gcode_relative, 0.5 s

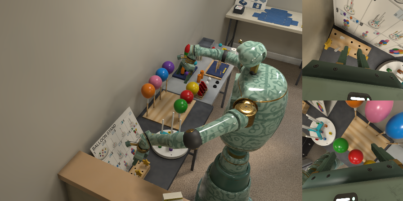R 468 -245 345, 28 24 -93, 66 -75 0, 109. L 558 413 160, 31 3 -95, 10 -100 0, 28. Base. Camera 161 1460 1497, 23 -75 -62, -95 -32 4

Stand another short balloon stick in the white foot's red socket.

T2 G91 G1 X11.7 Y38.8 Z-9.5 A0.0 B-1.1 C5.2 S27.7
